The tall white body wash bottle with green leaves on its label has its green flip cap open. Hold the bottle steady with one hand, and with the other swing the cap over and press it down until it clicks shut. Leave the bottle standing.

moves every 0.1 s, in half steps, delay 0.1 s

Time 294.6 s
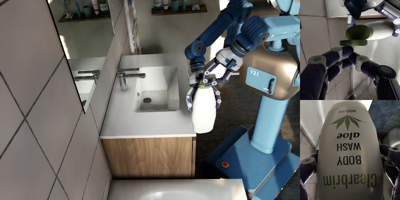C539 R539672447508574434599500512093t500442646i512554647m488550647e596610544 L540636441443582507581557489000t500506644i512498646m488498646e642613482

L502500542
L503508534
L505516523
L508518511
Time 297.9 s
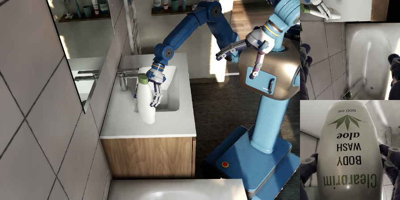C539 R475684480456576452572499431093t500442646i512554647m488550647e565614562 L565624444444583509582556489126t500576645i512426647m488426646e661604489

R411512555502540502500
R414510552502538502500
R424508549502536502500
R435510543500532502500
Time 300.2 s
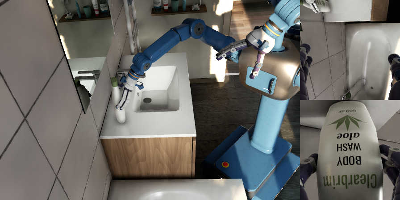C539 R441696498439577479532500405097t500440645i512555646m488552647e546632556 L565624444444583509582556489126t500576645i512426647m488426646e661604489

Rt500488500i500514500m500518500
Rt500492500i500511500m500514500
Rm500508499
Ri500501500
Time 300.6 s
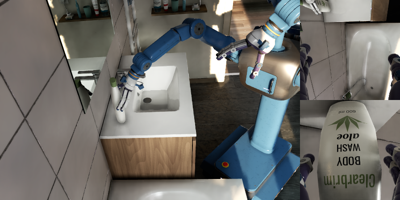C539 R441696499439577479532500405122t500429645i512568647m488568647e546632556 L565624444444583509582556489126t500576645i512426647m488426646e661604489

Rt500502500
R509496507
R517486510
R528472514
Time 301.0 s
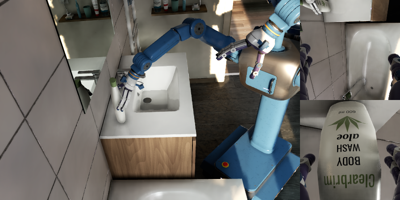C539 R441696499439577479532500405120t500431645i512568647m488568646e547631557 L565624444444583509582556489126t500576645i512426647m488426646e661604489

R539460519
R547448520
R553438521
R554436523
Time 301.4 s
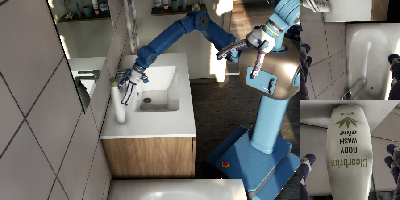C539 R449687501439576479532500405120t500431645i512568647m488568646e552624561 L565624444444583509582556489126t500576645i512426647m488426646e661604489

R549440521
R545446518
R536458515
R526470513
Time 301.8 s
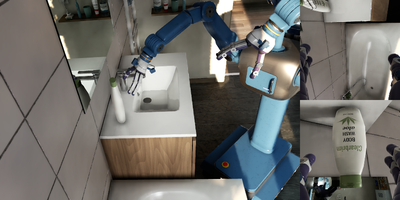C539 R458675504439576479532500405120t500431645i512568647m488568646e560616567 L565624444444583509582556489126t500576645i512426647m488426646e661604489

R513484508
hold
hold
hold
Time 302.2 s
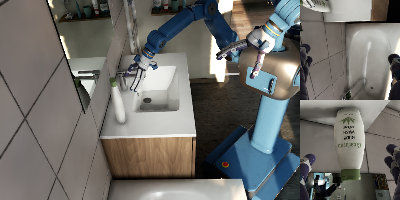C539 R460673505439576480532500405120t500431645i512568647m488568646e563614569 L565624444444583509582556489126t500576645i512426647m488426646e661604489

R505500505
hold
hold
hold
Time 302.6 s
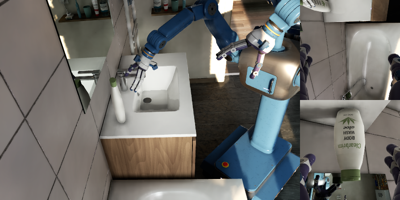C539 R460673505439576480532500405120t500431645i512568647m488568646e563614569 L565624444444583509582556489126t500576645i512426647m488426646e661604489

hold
hold
hold
hold
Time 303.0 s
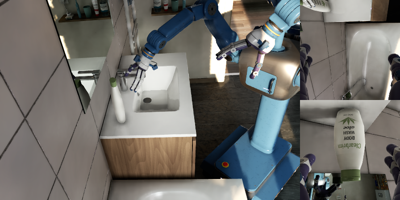C539 R460673505439577480532500405120t500431645i512568647m488568646e563614569 L565624444444583509582556489126t500576645i512426647m488426646e661604489

hold
hold
hold
hold
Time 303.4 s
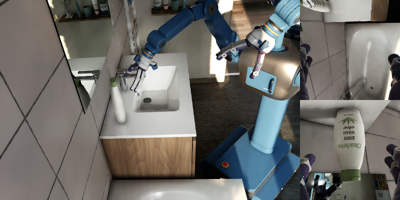C539 R460673505439577480532500405120t500431645i512568647m488568646e563614569 L565624444444583509582556489126t500576645i512426647m488426646e661604489

done
